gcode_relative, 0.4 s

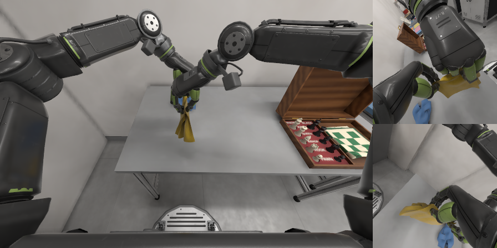R 409 5 255, 10 0 -99, 1 100 1, 0, tips 15 41 123, 24 57 125, 6 56 124, -10 43 56, -22 42 51. L 499 5 253, -9 0 -100, 1 100 0, 0, tips 17 -44 122, 24 -57 124, 6 -57 124, -10 -43 56, -22 -42 51. Base. Head 0 49. Camera 101 2 532, 66 0 -75, 0 -100 0

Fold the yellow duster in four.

T1 G91 G1 X0.0 Y0.4 Z0.0 A0.0 B0.0 C0.0 S0.0
T2 G91 G1 X0.0 Y0.4 Z0.0
M100 (base) 0.0 -64.3 0.0
